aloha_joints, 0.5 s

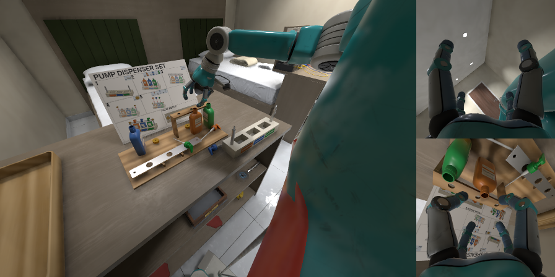R joints 17 56 -17 91 61 -65 -53, 497 -448 965, 41 16 -90, 33 89 31, 71, tips 0 -47 123, 38 0 123, 0 38 123, -38 0 123. L joints 43 -7 2 118 -39 73 -116, 229 105 1492, -71 -41 57, -59 79 -17, 126, tips 0 73 123, 73 0 123, 0 -73 123, -73 0 123. Torso joints 609. Base. Head -52 41. Camera 128 -66 1211, 47 -59 -66, -78 -62 0
[0.747, -0.123, 0.036, 2.061, -0.677, 1.277, -2.027, 1.00, 0.000, 0.073, 0.123, 0.073, 0.000, 0.123, 0.000, -0.073, 0.123, -0.073, 0.000, 0.123, 0.289, 0.983, -0.302, 1.582, 1.071, -1.142, -0.918, 0.57, 0.000, -0.047, 0.123, 0.038, 0.000, 0.123, 0.000, 0.038, 0.123, -0.038, 0.000, 0.123, 0.609, 0.000, 0.000, 0.000, -0.902, 0.722]

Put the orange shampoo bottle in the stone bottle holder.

[0.747, -0.123, 0.036, 2.060, -0.677, 1.278, -2.027, 1.00, 0.000, 0.073, 0.123, 0.073, 0.000, 0.123, 0.000, -0.073, 0.123, -0.073, 0.000, 0.123, 0.289, 0.983, -0.302, 1.583, 1.068, -1.142, -0.915, 0.36, 0.000, -0.032, 0.122, 0.023, 0.000, 0.121, 0.000, 0.023, 0.121, -0.023, 0.000, 0.121, 0.609, 0.000, 0.000, 0.001, -0.900, 0.721]
